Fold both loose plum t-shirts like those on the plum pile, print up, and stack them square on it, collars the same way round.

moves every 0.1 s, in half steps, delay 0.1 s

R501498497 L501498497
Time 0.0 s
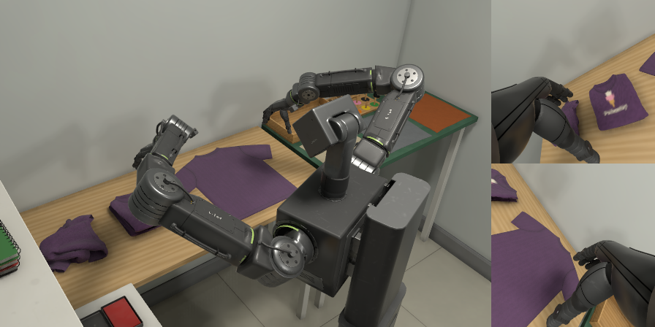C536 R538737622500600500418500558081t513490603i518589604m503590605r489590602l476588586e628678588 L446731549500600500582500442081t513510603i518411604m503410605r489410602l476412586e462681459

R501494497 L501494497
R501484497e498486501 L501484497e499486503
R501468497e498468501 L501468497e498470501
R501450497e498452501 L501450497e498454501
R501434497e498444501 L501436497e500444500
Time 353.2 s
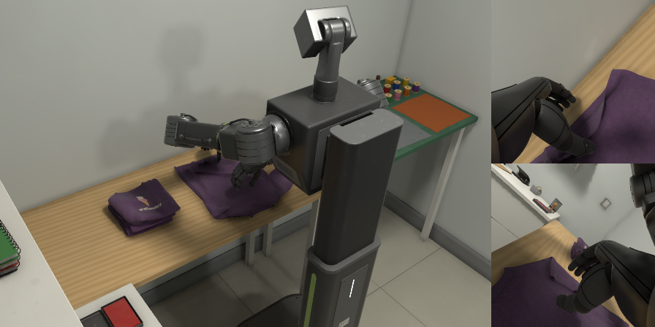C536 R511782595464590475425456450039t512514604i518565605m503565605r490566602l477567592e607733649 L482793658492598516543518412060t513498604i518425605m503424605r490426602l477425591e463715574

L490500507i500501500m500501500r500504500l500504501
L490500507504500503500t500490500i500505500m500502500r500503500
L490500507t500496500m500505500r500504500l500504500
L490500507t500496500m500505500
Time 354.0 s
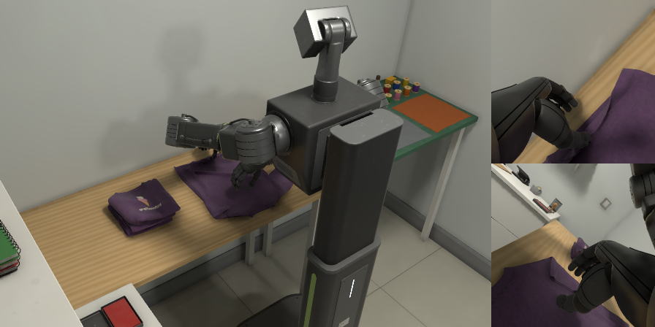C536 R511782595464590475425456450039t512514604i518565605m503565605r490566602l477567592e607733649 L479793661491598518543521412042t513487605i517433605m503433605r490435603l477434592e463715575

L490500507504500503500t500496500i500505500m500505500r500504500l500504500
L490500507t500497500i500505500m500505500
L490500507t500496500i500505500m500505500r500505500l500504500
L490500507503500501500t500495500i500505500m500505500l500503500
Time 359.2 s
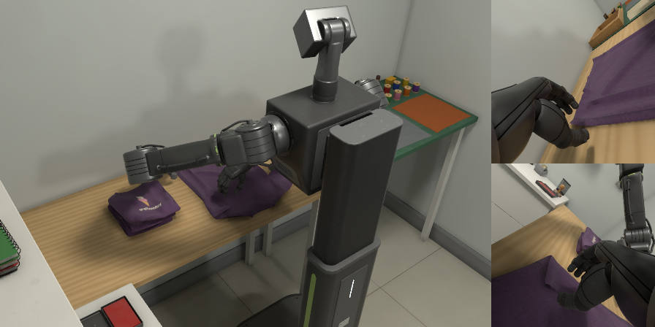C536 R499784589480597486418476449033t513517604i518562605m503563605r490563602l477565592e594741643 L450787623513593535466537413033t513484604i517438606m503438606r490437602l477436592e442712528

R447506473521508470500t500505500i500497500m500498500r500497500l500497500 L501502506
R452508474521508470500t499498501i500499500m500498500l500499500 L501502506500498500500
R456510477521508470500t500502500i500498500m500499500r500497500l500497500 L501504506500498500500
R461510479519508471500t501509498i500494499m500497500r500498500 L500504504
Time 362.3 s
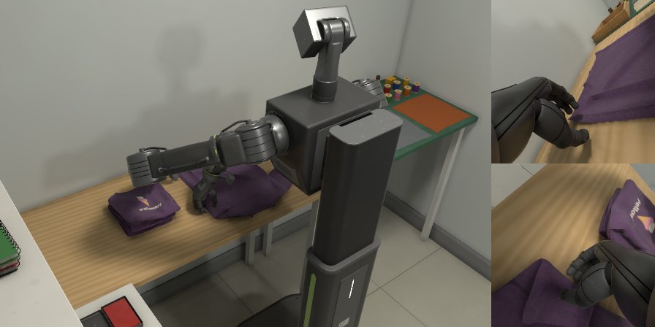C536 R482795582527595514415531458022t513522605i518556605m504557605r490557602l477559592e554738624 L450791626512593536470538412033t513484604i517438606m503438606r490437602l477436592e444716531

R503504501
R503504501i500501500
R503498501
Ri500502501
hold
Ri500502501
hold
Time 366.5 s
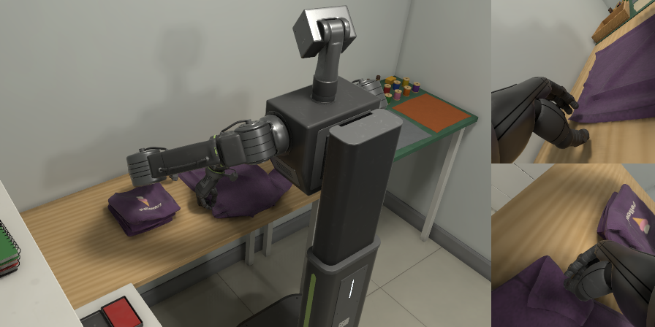C536 R484793583525596513414528457000t514538602i518549605m504548604r490544602l476545592e557738627 L450791626512592536470538412033t513484604i517438606m503438606r490437602l477436592e444716531

R515468508493496512500e522484536
R517470512493496512500
R519472511493496512500
R517476512494496510500
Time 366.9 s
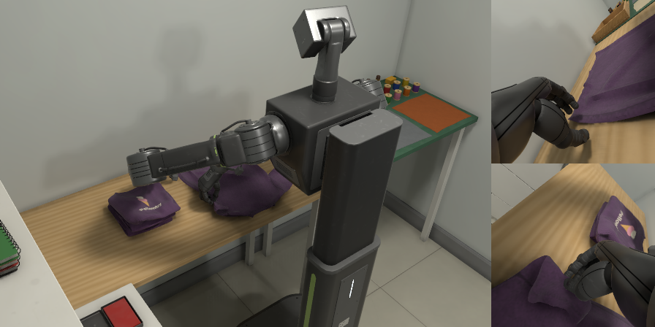C536 R485787584518598510413521454000t514538602i519549605m504548604r490544602l476545592e560735633 L450791626512593536470538412033t513484604i517438606m503438606r490437602l477436592e444716531

R513482509495496507500
hold
hold
hold
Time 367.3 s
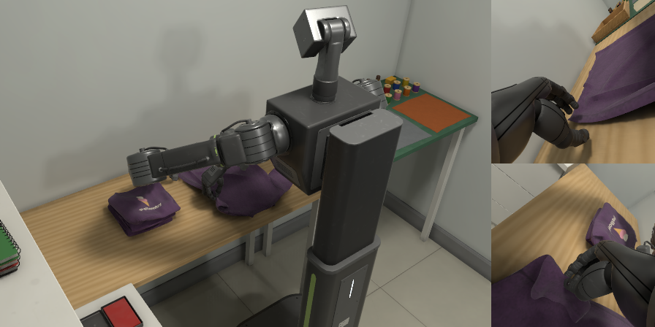C536 R488784586513599507414514452000t514538602i519549605m504548604r490544602l476545592e564735636 L450791626512593536470538412033t513484604i517438606m503438606r490437602l477436592e444716531

hold
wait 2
R506492504500500504500
R512486507497498508500
R516480510495496512500
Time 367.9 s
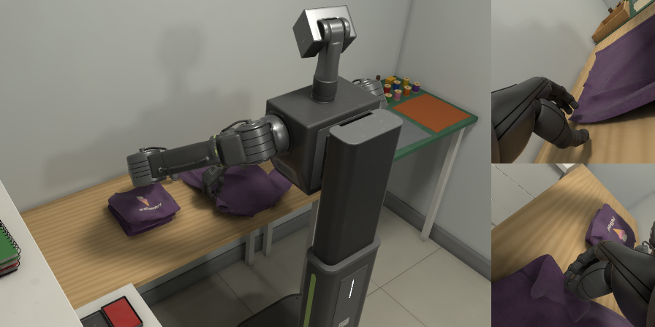C536 R488783586512599507414513451000t514538602i519549605m504548604r490544602l476545592e564735637 L450791626512593536470538412033t513484604i517438606m503438606r490437602l477436592e444716531

R520476515493496512500
R521474516493494512500
R522474518491494513500
R522476518492494515500
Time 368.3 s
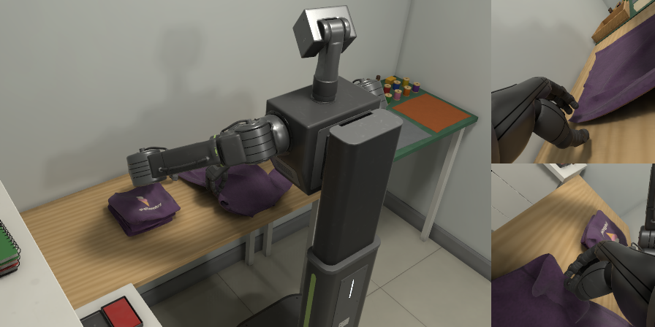C536 R490780588505600503414506449000t514538602i519549605m504548604r490544602l476545592e569735640 L450791626512592536470538413033t513484604i517438606m503438606r490437602l477436592e444716531

R524476517490494516500
R524480517492494515500
R521482516493496512500
R515488513
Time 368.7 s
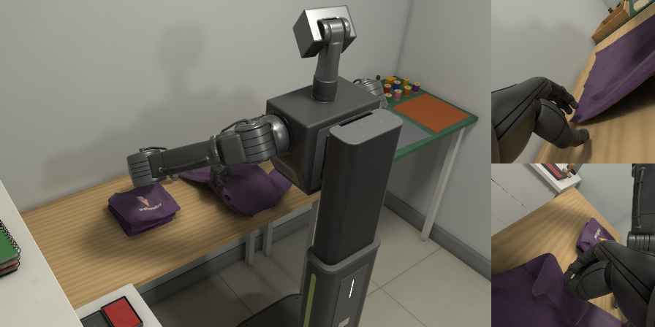C536 R493776591496600499416496446000t514538602i519549605m504548604r490544602l476545592e576734644 L450791626512592536470538413033t513484604i517438606m503438606r490437602l477436592e444717531

R510494506495498504500
hold
hold
R502498499500500500500
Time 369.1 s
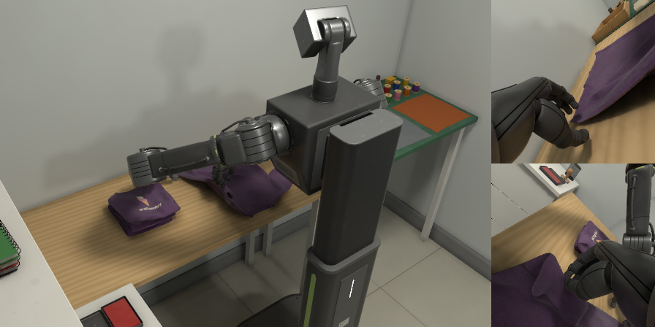C536 R494775592494600496417493445000t514538602i519549605m504548604r490544602l476545592e580734645 L450791626512593536470538412033t513484604i517438606m503438606r490437602l477436592e444717531

hold
Lt500501500i500499500m500499500r500499500l500499500
L510502497
L518506496t500503500i500498500m500498500r500498500l500498500
L527508496502500499500i500498500m500497500r500498500l500497500
L530508499i500498500r500498500
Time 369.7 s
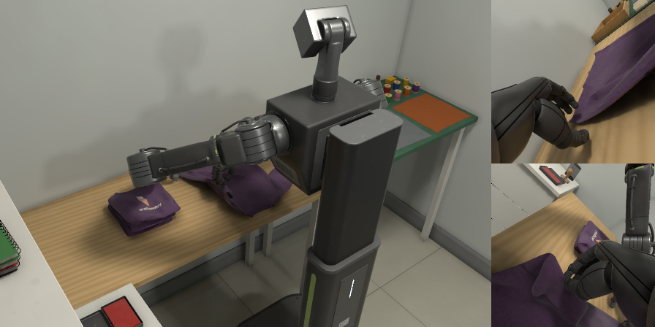C536 R494775592494600497417493445000t514538602i519549605m504548604r490544602l476545592e579734645 L450792626512593536470538412035t512484604i517437606m503437606r489436602l477435592e444717531

L531506505t500502501i500498500m500498500r500497500l500498500
L531504509503500501500t500502501i500498500m500498500l500498500
L533500517504500500500t500502500i500498500r500498500
R504500500 L531500523i500498500
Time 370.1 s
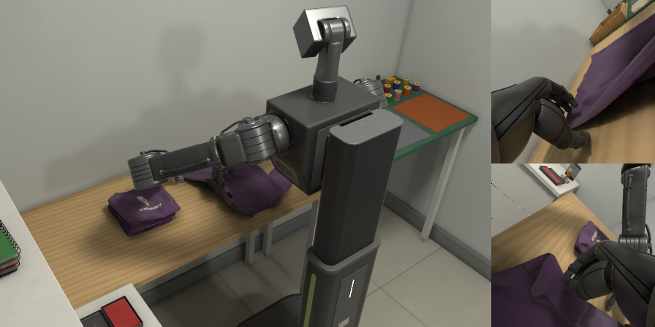C536 R494775592494600497417493445000t514538602i519549605m504548604r490544602l476545592e579734645 L455793626513592537470539413041t512487605i518434606m503434606r489433602l477432592e445719531

L525500528r500499500
L517498534i500500499
L506498535i500501500
L499498534t500499500m500501500r500502500l500502500
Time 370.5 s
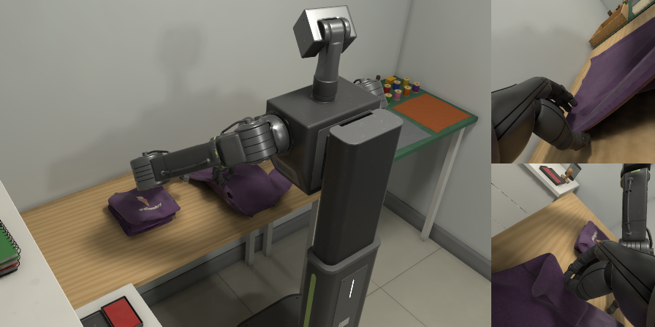C536 R494775592494600497417493445000t514538602i519549605m504548604r490544602l476545592e580734645 L458793630513592538470540413043t512488604i518433605m503433606r489432602l477431592e446721533

R502498499 L493498530r500501500l500501500
L489498528t500499500r500502500l500501500
L484498526i500501500
L484498521
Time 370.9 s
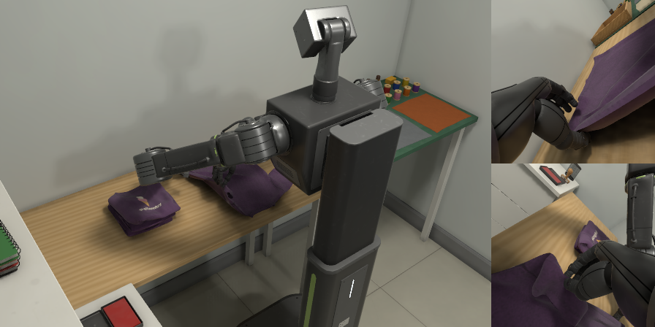C536 R494775592494600497417493445000t514538602i519549605m504548604r490544602l476545592e580734645 L458793635513592538470540413041t513488604i518434606m503434606r489433602l477432592e447721538

L487498515
hold
hold
hold
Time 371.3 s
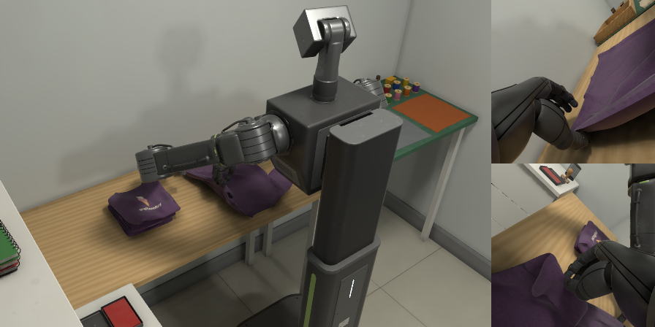C536 R494775592494600497417493445000t514538602i519549605m504548604r490544602l476545592e580734645 L455793638513592538470540413041t513487604i518434606m503434606r489434602l477432592e448721542

hold
L500498496502502499500t500498500i500502500m500501500r500504500l500505500
L501498493504502498500t500492499i500504499m500503499r500506500l500507500
L500498491t500495500i500504500m500505500r500504500l500503500
L501498493504504498500t500495500i500503500m500502500r500504500l500504500
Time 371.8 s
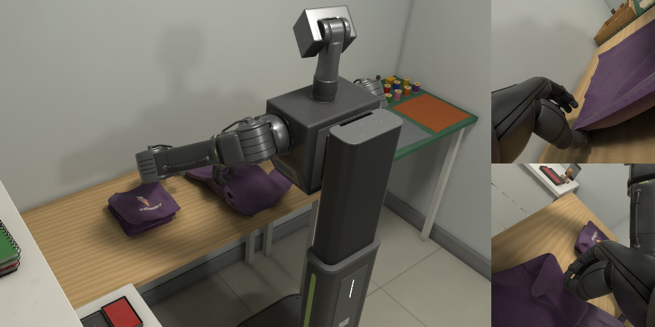C536 R494775592494600497417493445000t514538602i519549605m504548604r490544602l476545592e580734645 L455793638514591539470541414035t513484604i517437605m503435605r489438602l477437592e448721541

L502500495t500500501m500502500r500502500l500502500
L502500495504504500500t500497500i500505500m500505500r500504500l500504500
L502500495504504500500t500497500
L501500493t500495500i500505500m500505500r500504500l500504500
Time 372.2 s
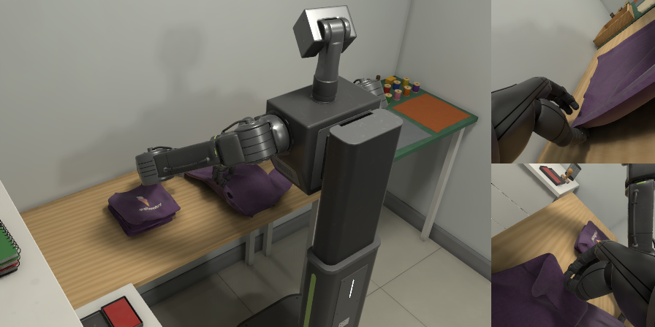C536 R494775592494600497417493445000t514538602i519549605m504548604r490544602l476545592e580734645 L455793637515590540468543415028t513481605i517441605m503440605r489442602l477440592e448722540

L501500493502504499500t500496500i500504500m500505500
L502500495502504499500t500496499m500502499r500505500l500505500
L502500495504504498500t500499500m500502500r500502500l500502500
L502502495504504498500t500496500i500505500m500505500r500504500l500504500
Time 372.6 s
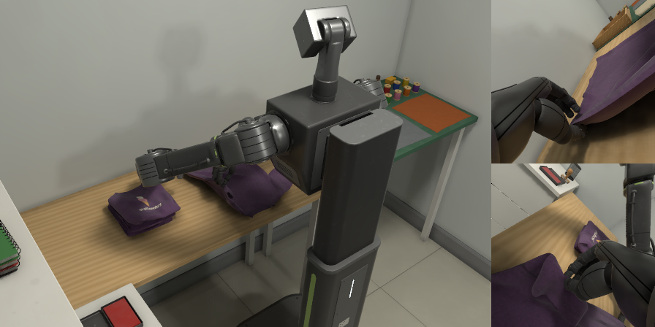C536 R494775592494600497417493445000t514538602i519549605m504548604r490544602l476545592e580734645 L455793636516590541467544417018t513476604i517445605m503445605r489446602l477444592e448723540

L502500495504504498500m500504500r500503500
L502500495504504498500t500496500i500505500m500505500r500505500l500505500
L502502495502504499500t500496500i500504500m500504500
L502502495502504499500t500498500i500501500m500501500r500504500l500504500
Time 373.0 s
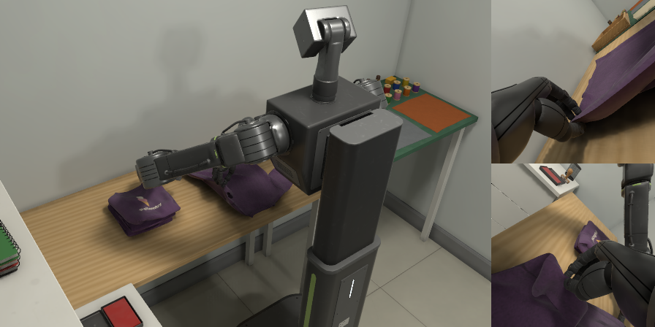C536 R494775592494600497417493445000t514538602i519549605m504548604r490544602l476545592e580734645 L455794636518589543466546418010t513473604i517450605m503449605r489450602l477448592e449724539

Lt500493498i500504498m500502499r500505500l500505500
Lt501485495i500509497m500504498r500505500l500505500
Lt502480492i499511496m500506498
Lt502484493
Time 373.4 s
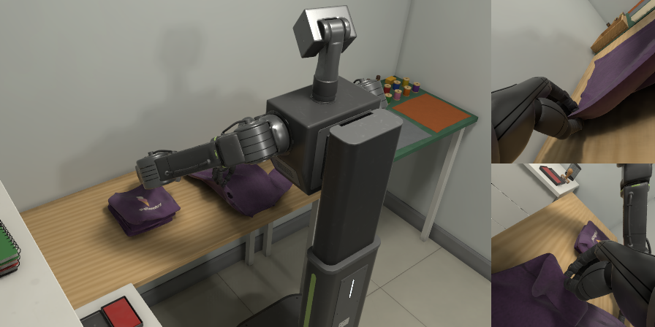C536 R494775592494600497417493445000t514538602i519549605m504548604r490544602l476545592e580734645 L455794635519588543465547419001t513467603i518454604m503452604r489455602l477453592e449725539

Li499510496r500501500l500501500
Lr500501500l500501500
Li500511496l500502500
Lt502485494m501504499r500501500
Lr500501500
hold
Lt502484493i500512496m500505498r500502500l500501500
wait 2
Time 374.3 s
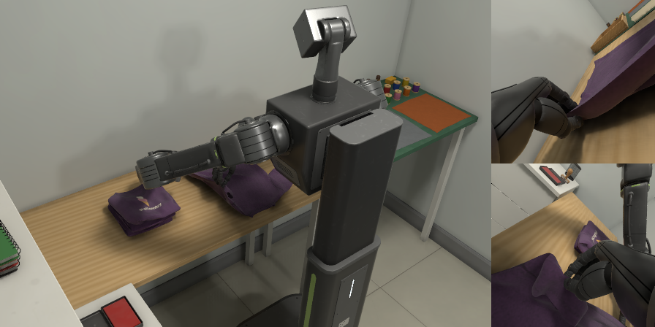C536 R494775592494600497417493445000t514538602i519549605m504548604r490544602l476545592e580734645 L455794635519588543465547419000t513464603i518454605m504454605r489458602l477457592e449725539

Li498512495m500506498r500501500l500501500
L504496498
R504504500497498504500 L505488502494504505500t502483493
R505510502494498510500 L507480505486508509500
R509514505491496513500 L511474508479510512500i499513495r500501500
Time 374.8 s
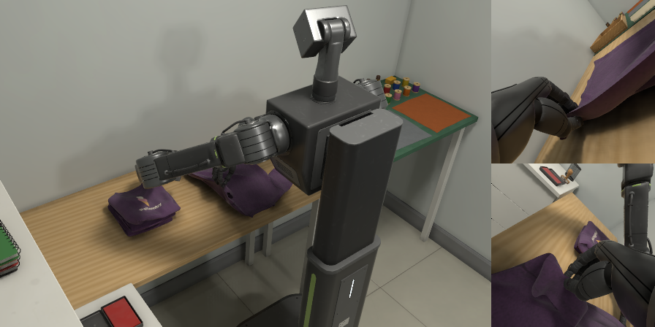C536 R494776592493600496417492445000t514538602i519549605m504548604r490544602l476545592e580734645 L455794635518589541463545419000t513464603i517454606m503455605r489460602l477458592e449724539

R510514506489496514500 L512472510475510512500t502483492l500501500
R510514506489496514500 L512474510473510513500m501506497
R512516505489496514500 L511476508473510513500t502482492r500501500
R512516505489496514500 L511478508473510513500
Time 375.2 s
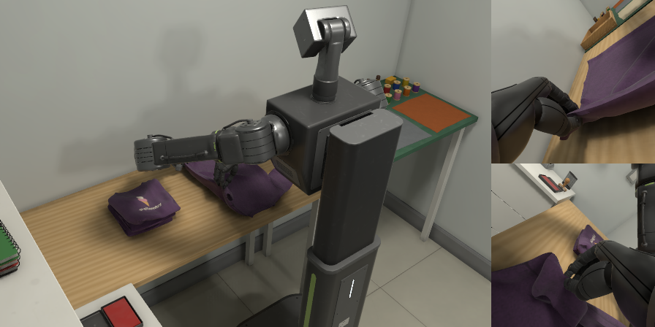C536 R495778593487599491419484444000t514538602i519549605m504548604r490544602l476545592e584736646 L456790637515594531457534416000t513464603i517454606m503455605r489461602l477459592e446715545

R512514507489496514500 L512480510474510515500
R515512508491496513500 L512484512474510515500
R516512510492496511500 L513486514475510517500
R516512510494494510500 L515488513475512517500i499514494
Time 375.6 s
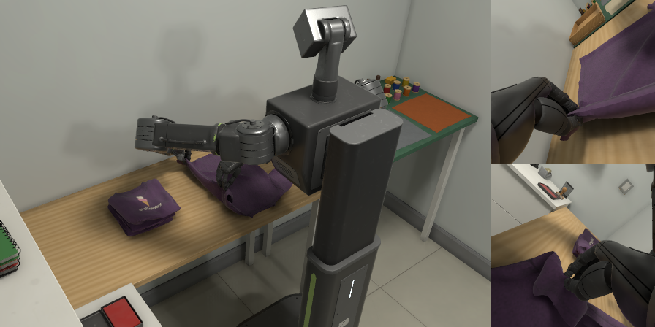C536 R497780594479597484422474443000t514538602i519549605m504548604r490544602l476545592e589737646 L458788638509599515450517415000t513464603i517454606m503455605r489462602l477459592e446704553

R519512511494494510500 L516488514475512517500
R520510510494494510500 L516490514475512517500
R521510512494496510500 L518490514475512517500e533466559
R522510514493496508500 L519492515476512519500e535478558
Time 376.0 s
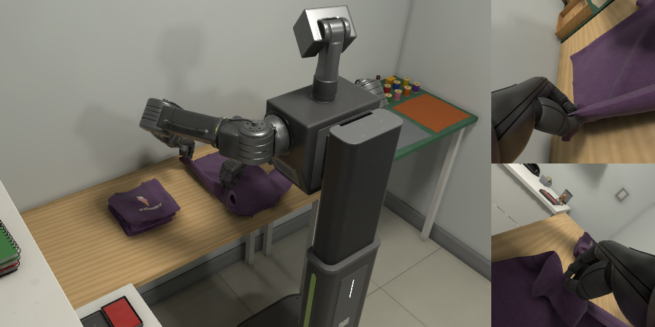C536 R499782595475595480425468442000t514538602i519549605m504548604r490544602l476545592e593736647 L460786640500600501444501417000t512464603i514454606m503455605r489462602l477459592e450696563

R521512512493496508500 L519494515476514519500e537486553
R522514514493494508500 L519498515477514518500e538494550
R521516512493494508500e518496505 L518500514477512518500e540498550
R522518514495494507500 L520504515478512519500e541504547
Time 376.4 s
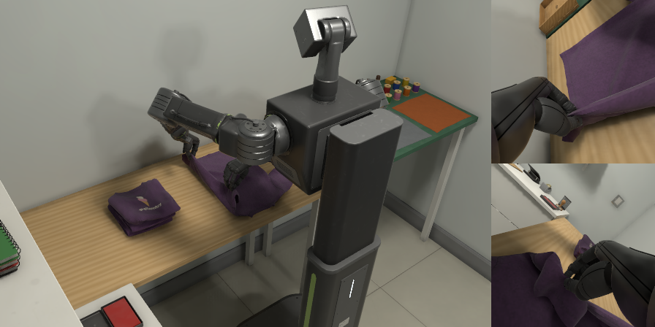C536 R502784597471593476428462441000t514538602i519549605m504548604r490544602l476545592e597735648 L462786642491599489438485423000t512464603i514454606m503455605r489462602l477459592e455693572

R520518513495494507500 L520506515477512520500e545508547
R520520513494494505500 L520508515477512520500e546516544
R519518511494494505500 L519510511477512520500e545524542
R516516510495494504500 L516512510480512519500e543528537
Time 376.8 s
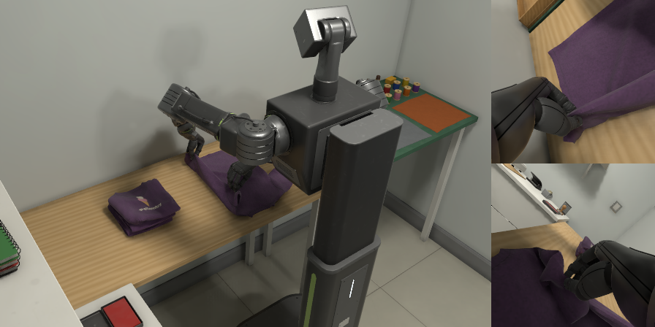C536 R505787600468591472432458440000t514538602i519549605m504548604r490544602l476545592e601736648 L465787644479595478436470429000t512464603i514454606m503455605r489462602l477459592e461693579

R514516506496496506500 L515514508482510518500e543528534
R513514505497496504500 L512512507484510517500e542528531
R512514505497496504500 L512514505486508516500e540528527
R509514505497496504500 L512514505486508516500e541532525
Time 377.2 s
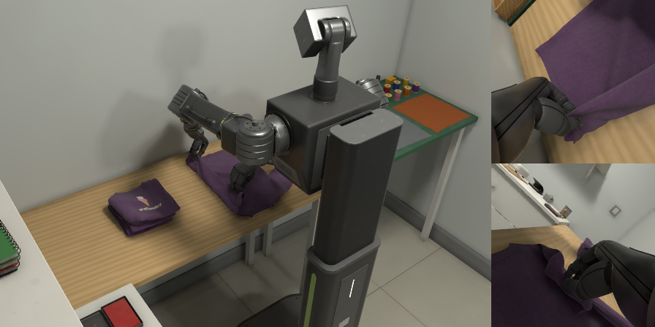C536 R507790601467589469434455440000t514538602i519549605m504548604r490544602l476545592e604739645 L466789645470591470436458436000t512464603i514454606m503455605r489462602l477459592e468697584

R506512504497496504500 L511514504487508515500e538532524
L507510501490506512500
L504504498495504507500
hold
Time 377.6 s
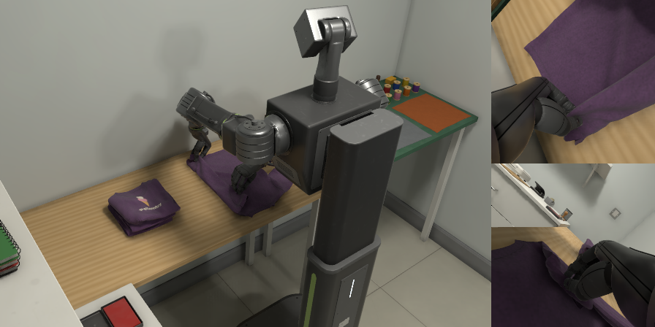C536 R509792602466588467436453439000t514538602i519549605m504548604r490544602l476545592e606741643 L467791646461585465437448443000t512464603i514454606m503455605r489462602l477459592e473701588

R501500497 L501498497
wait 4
L500498496
R499500498
hold
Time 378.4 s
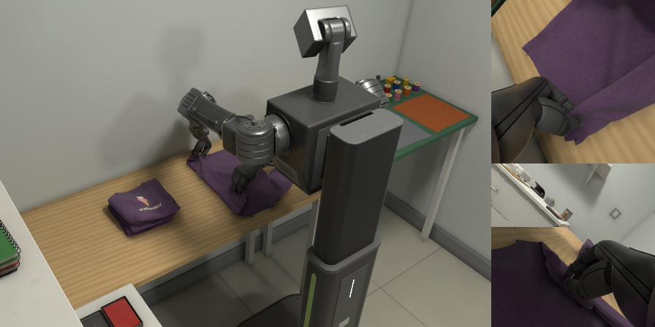C536 R509792602466588467436453439000t514538602i519549605m504548604r490544602l476545592e606741643 L467791646460585465437447443000t512464603i514454606m503455605r489462602l477459592e474701588

L500498496
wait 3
R504498498
R505498502
R508498503
R509500505 Lt503483492
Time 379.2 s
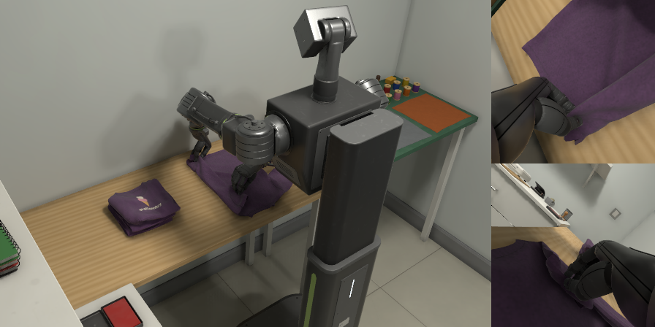C536 R509792602466588467436453439000t514538602i519549605m504548604r490544602l476545592e606741643 L467791646460585465437447443000t512464603i514454606m503455605r489462602l477459592e474701588

R508500503504500498500t500508497i499491497m500498499r500502500l500502500 L504500500503500496500t502489495i503510496m500503498r500497500l499498500
R506500504506498495500t499498500i499498499m500501500r500505500l500505500 L505500502506500495500t501498499i503504498m500500499r500493500l499496500
R505498502508498494500t499489502i499504500m500505501r500508500l500509500 L508500503509500491500t500510501i502494499m500493500r500489500l499486500e487514491
R504498503509500491500i499502500m500503501l499506500 L508500503509500491500t499506501i501499499m500497500r500493500l500492500
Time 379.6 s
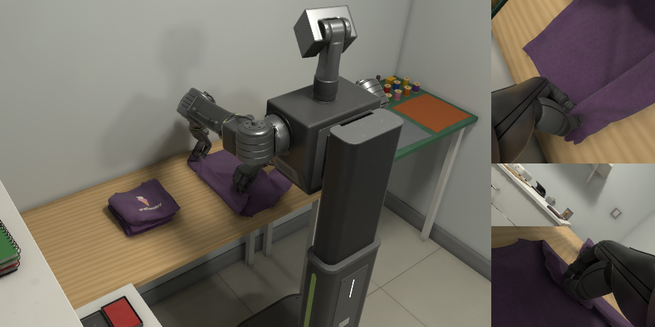C536 R510792603467589468436454438000t514537602i518549605m503548604r490545602l476546592e607741644 L468791646462586466436448443000t513464603i517453606m503455605r489459602l477458592e473701588

R504496503507500492500t500486502i499507500m500506501r500508500l500506500 L505498502510500488500t499512501i500493499m500492500r500492500l500491500
R504496503507500492500t500494501i500503500m500502500r500503500e487476520 L505498502510500488500t500505500i500497500m500498500l501497499e483514484
R504496503508500494500t500494501i500506500m500505500r500506500l501507500 L505496502510500488500t500508500i500492500m500493500r500491500l500493500
R504496500509500491500t500499500i500502500m500502500r500502500l501504500 L505498502509500491500t500502500i500497500m500497500r500496500l500496500
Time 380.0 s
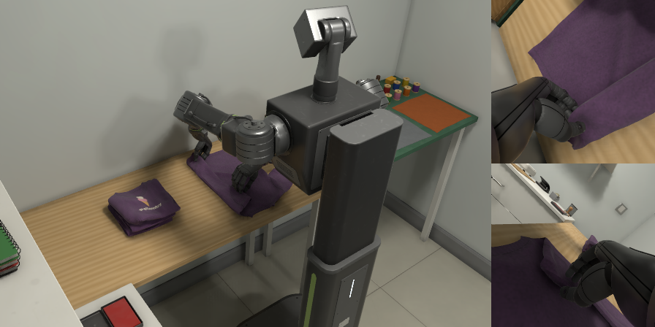C536 R511792604471591472434459436017t513524604i517554605m503554605r490554602l476554592e605738646 L469792647466589470434455440013t512474604i518448605m503448605r489449602l477447592e471703586

R504498500509500491500t500496500i500505500m500505500r500506500l501506500 L504498500509498491500t500506500i500494500m500493500r500493500l500492500e484514481
R504496503507500492500t500499500i500501500m500502500r500502500l500502500 L505496502509500491500t500503500i500498500m500497500r500497500l500497500
R504496503507500492500t500495500i500505500m500505500r500505500l500505500 L504496500511500490500t500506500i500494500m500494500r500494500l500494500
R505496502507500492500t500498500i500502500m500502500r500501500l500501500 L505496502510500488500t500503500i500497500m500498500r500497500l500498500
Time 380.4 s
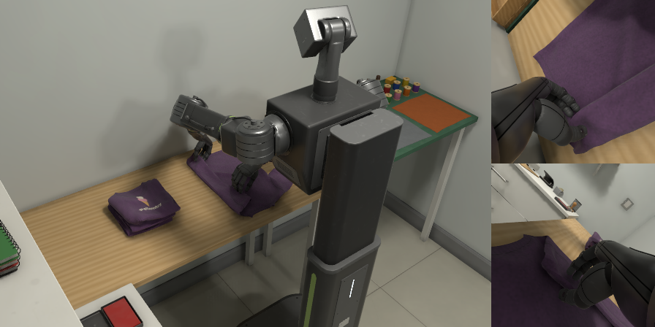C536 R511792604475594476433465435024t513521605i517558605m503558605r490559602l477560592e604734649 L470792648471592474432461438024t512479604i517443605m503442605r489442602l477440592e468704583

R505496502507500492500t500494500i500506500m500505500r500505500l500505500 L505496502510500488500t500505500i500494500m500495500r500495500l500495500
R505496502508500494500i500504500 L505496502508500489500
R503498501506500495500 Lr500497500
hold
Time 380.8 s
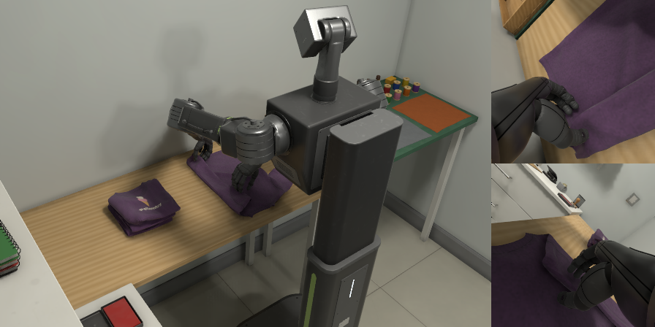C536 R512791605479596479431471434033t513517605i517563605m503562605r490563602l477564592e603732651 L470791649477595479430469436033t512483604i518437605m503438605r489437602l477436592e466705581

R501498497 L503498496502500499500
hold
hold
hold
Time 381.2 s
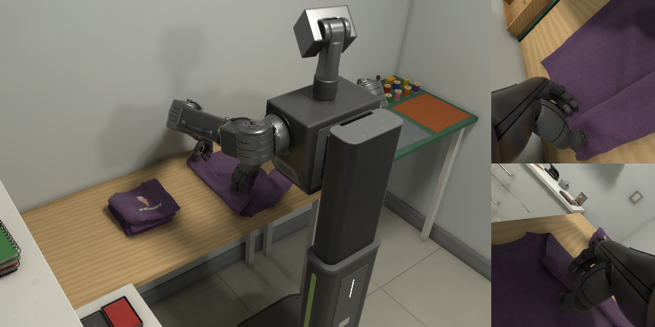C536 R512791605480596481431473433036t513515605i517564605m503563605r490564602l477565592e602731651 L471791649478596480429470436036t512484604i518436605m503436605r489436602l477435592e465705580

R502484499 L501484497505500496500i500501500
R504470500500502500500 L501468497507500492500m500501500r500501500
R506460504 L500456496509500491500
R511458508500504500500 L501454493510500488500t500499500
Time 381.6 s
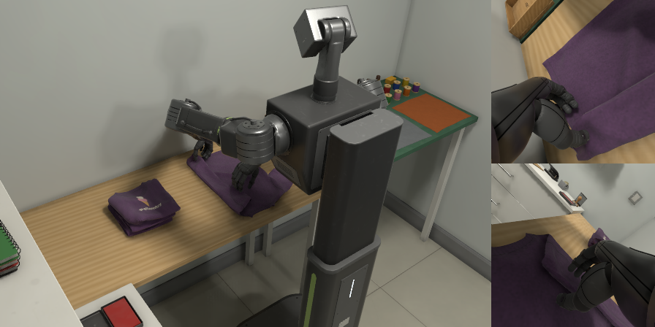C536 R512790605480596481431473433036t513515605i517564605m503563605r490564602l477565592e602730652 L471790649479596481429472436035t512485604i518436605m503436605r489436602l477435592e464704579

R512460512 L502458490510500488500t501495500i500502500
R516464514500506500500 L504462489510500488500t500499500i500501500r500501500l500501500
R523470524500510500500 L506468481510498488500t501495499i500502500m500501500
R532474533498514501500 L510470471510498488500t500501500i500500501
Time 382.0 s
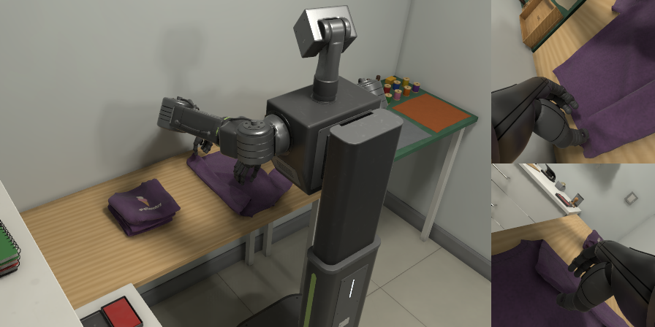C536 R514783607480596482429473435036t513515605i517564605m503563605r490564602l477565592e606727653 L471783648485598487427480434032t513482604i518438605m503437605r489437602l477435592e459701575

R545476547498518501500 L514472455508498489500l500501500
R556478560496522502500 L519474439508498489500i500499500m500499500r500501500l500501500
R564480571499522503500 L527478427508498489500i500501500m500501501
R567484578499522503500e588462493 L532480420508498489500m500499500r500501500l500501500
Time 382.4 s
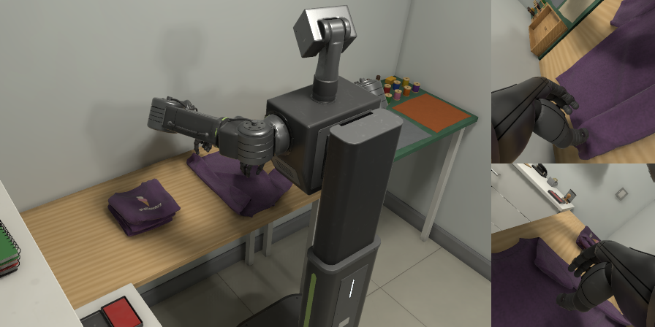C536 R520780614478596483424472442036t513515605i517564605m503563605r490564602l477565592e615723654 L473779643491599492427488433032t513482604i517438606m503438605r489438602l477436592e452697568

R565488579499522503500e582462489 L538486419508498489500t500495500i500504500m500501500
R560492578497522504500 L545488423508500489500t500499501i500501500m500501500r500501500l500501500
R545496578497524504500 L552494428t500495499i500504499m500503500
R530500583499526503500m500501500 L558498432504500494500t500501500i500499500m500501500
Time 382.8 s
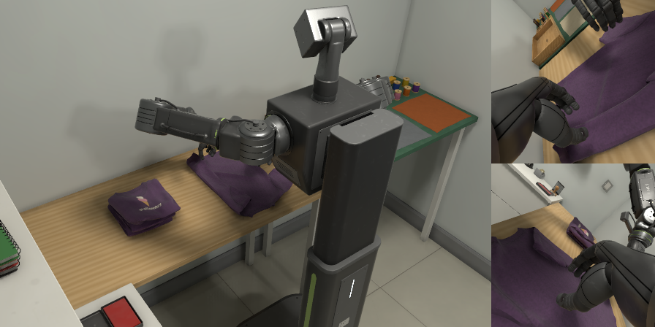C536 R530777626474595485418470451036t513515605i517564605m503563605r490564602l477565592e629717652 L478776631496600497427495431028t513480604i517441606m503438605r489439602l477437592e446692557

R506506595499528503500 L567498436503498496500e496466491
R487508602499528503500 L571500436l500501500e504454507
R479508590499524503500 L565500446501498497500e513448522
R477508571499520503500 L554500456m500501500e522446536
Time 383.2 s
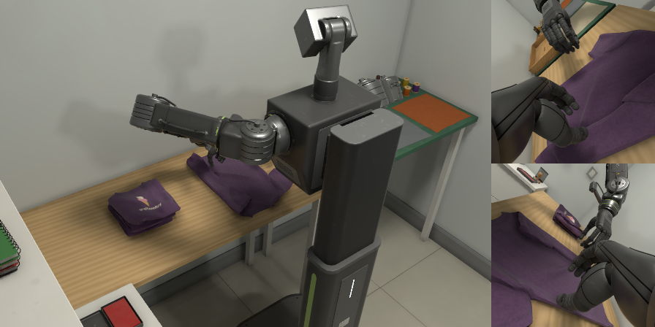C536 R533778641470595487413468464037t513515605i517564605m503564605r490564602l477565592e633716651 L488776621498600499428498431028t513481604i517440605m503440605r489439602l477437592e445686554

R476506556501516502500 L547500464500500496500e528446544
R476504547502514504500 L564500462497506490500e494520492
R474504546501514502500r500501500l500501500e487506502 L552500466499504494500i500501500r500501500e462628412
R466510550499516503500e470516506 L544500463502500499500e456710355
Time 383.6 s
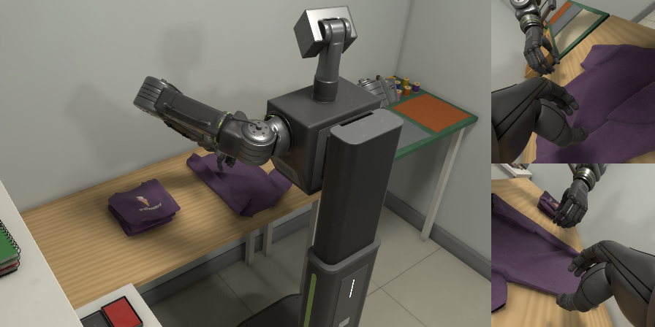C536 R529779652468594490410466473037t513515605i517564605m503564605r490564602l477565592e631718651 L497776615500600499427500431028t512481604i517440606m503440605r489439602l477438592e448679560

R456512555499520503500 L532500460504494505500e483726346
R450514553500520504500 L536504465e525718374
R452518548502518504500t500499500i500501500 L553510476503492505500i500501500l500501500e560702413
R453522541502516504500 L576516496502492504500e589690454
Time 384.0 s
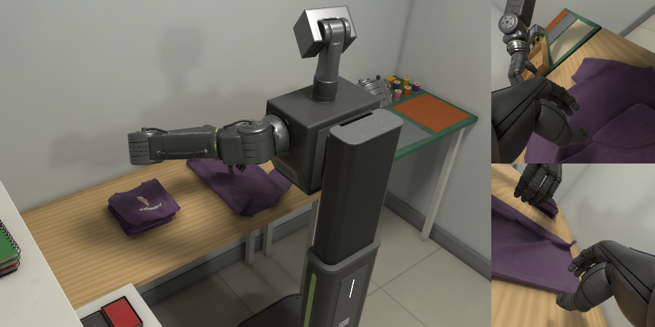C536 R523781660466594492408465482037t513515605i517564605m503564605r490565602l477566592e625721652 L506776610502600500427501432028t513481604i517441605m503440605r489440602l477438592e443711540

R454524538502514504500 L592522515501492502500e608674489
R456526533500514504500 L603526534500492500500t500499500e623652520
R460526528500514504500 L609530545t500500501r500501500e628626538
R467524523500514504500 L606530548t500499500m500501500e620598546
